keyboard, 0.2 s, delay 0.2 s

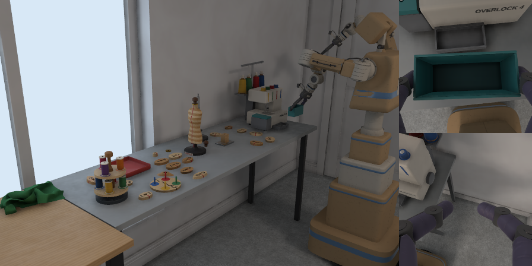R 874 241 2679, -64 71 31, 44 1 90, 27, tips 0 -22 146, 0 22 146. L 629 560 2354, -37 85 37, 70 0 71, 104, tips 0 61 146, 0 -59 147. Base. Camera 721, 0 30 95, 100 0 0

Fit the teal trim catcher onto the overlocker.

R> x1 L> x15
